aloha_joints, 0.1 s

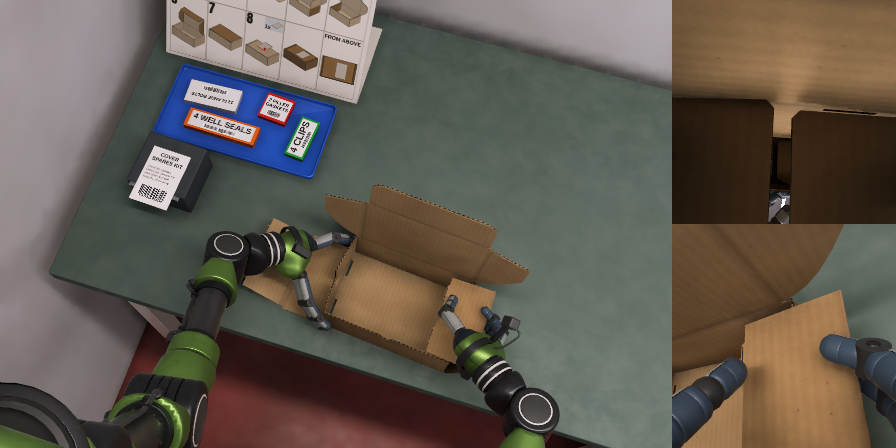R joints 6 -14 88 84 -56 38, 515 -130 950, 73 24 -64, -6 -91 -41, 52, tips 0 -31 146, 12 29 145, -12 47 148. L joints 10 10 51 80 -52 138, 516 97 881, -6 -83 -55, 100 -8 1, 126, tips 0 85 139, 12 -87 139, -12 -88 137. Torso joints 823. Base. Camera 140 -11 2218, 34 11 -94, 30 -95 0
[0.172, 0.174, 0.897, 1.388, -0.909, 2.416, 1.00, 0.000, 0.085, 0.139, 0.012, -0.087, 0.139, -0.012, -0.088, 0.137, 0.105, -0.238, 1.540, 1.470, -0.983, 0.663, 0.41, 0.000, -0.031, 0.146, 0.012, 0.029, 0.145, -0.012, 0.047, 0.148, 0.823, 0.000, 0.000, 0.000]

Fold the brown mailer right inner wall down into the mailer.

[0.167, 0.175, 0.894, 1.388, -0.910, 2.415, 1.00, 0.000, 0.077, 0.143, 0.012, -0.086, 0.139, -0.012, -0.081, 0.141, 0.146, -0.236, 1.536, 1.478, -1.029, 0.669, 0.54, 0.000, -0.036, 0.146, 0.012, 0.079, 0.140, -0.012, 0.022, 0.143, 0.823, 0.000, 0.000, 0.000]
